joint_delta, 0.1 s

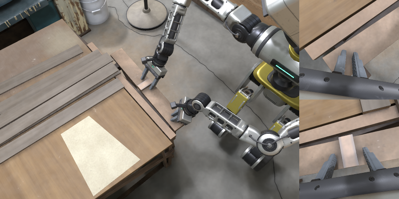R joints 1 102 -43 114 40 -21 -116, 381 -467 16, 56 -5 -83, -8 -100 0, 65. L joints 57 -15 -81 70 -142 67 32, 417 -237 14, 32 -40 -86, -78 -62 0, 16. Torso joints 336. Camera 795 121 1133, -28 -40 -87, -75 65 -5

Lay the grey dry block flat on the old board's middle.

R498505503500507503497504 L498498498493501497498501
